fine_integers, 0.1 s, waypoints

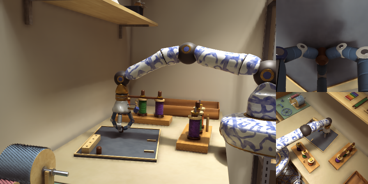R 683 -46 810, 0 0 -100, 78 63 0, 15, tips 0 -16 132, 14 7 132, -13 7 131. Base. Camera 257 1192 1189, 27 -95 -14, -96 -27 2
68295,-4584,80962,-13525,-28329,-27,1494,0,-1586,13166,1366,746,13161,-1303,742,13140,0,0,0

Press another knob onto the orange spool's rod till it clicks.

66084,-5589,86312,-13530,-28328,-34,16,0,-463,12362,-365,-222,11755,389,-226,11765,2,-15,0
